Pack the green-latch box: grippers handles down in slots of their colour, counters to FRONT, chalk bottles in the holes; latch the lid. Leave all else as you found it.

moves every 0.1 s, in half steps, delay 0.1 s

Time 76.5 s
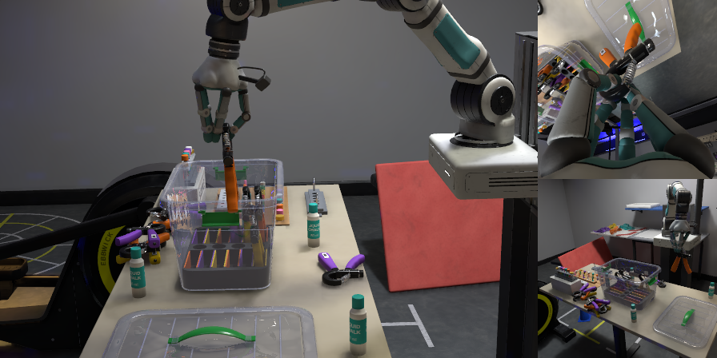C515 R461578637482598500402482493013t500472647i504495650m507507652r496504650l490494648e561513689

B524436501
B524436501
B523438501
B522441501
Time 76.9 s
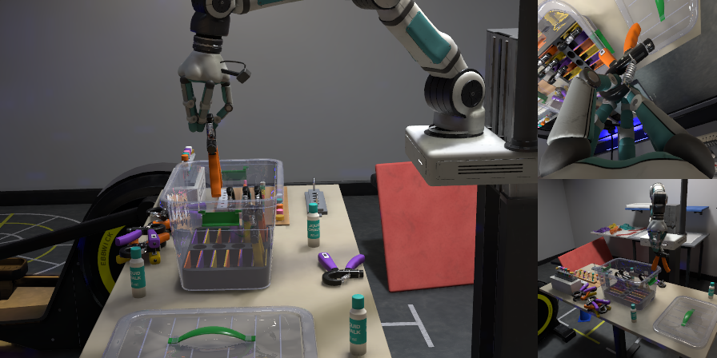C515 R452578661482598499402482493013t500472647i504495650m507507652r496504650l490494648e551513716

B520445501
B518451500
B515458500
B512467500
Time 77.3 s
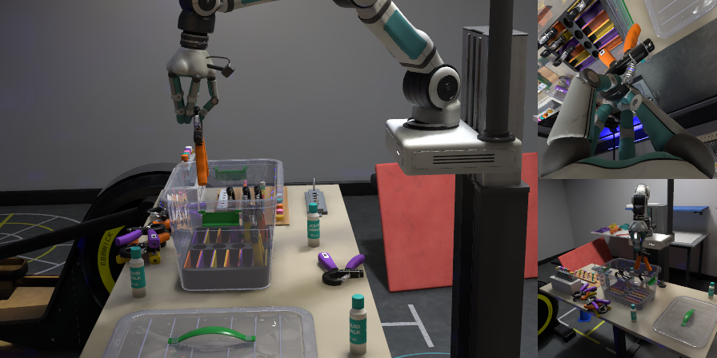C515 R444578684482598499402482493013t500472647i504495650m507507652r496504650l490494648e543513737

B508476500
B505486500
hold
hold
